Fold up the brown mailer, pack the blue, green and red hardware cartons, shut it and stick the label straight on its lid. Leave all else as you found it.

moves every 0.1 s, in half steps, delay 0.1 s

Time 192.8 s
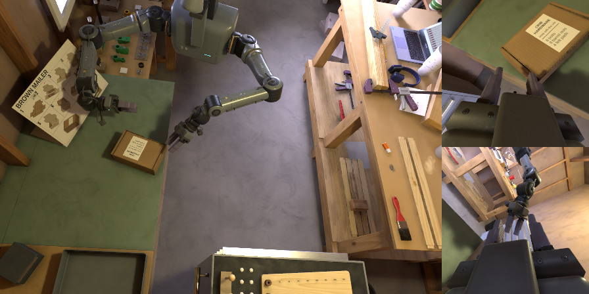C563 R447791433600500495499403474047e381785526 L486814396438560449466537586046e600761455

hold
hold
hold
hold
hold
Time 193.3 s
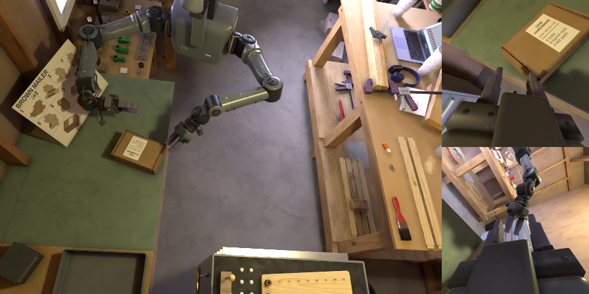C563 R447791433600500495499403474047e381785526 L486814396438560449466537586046e600761455

done
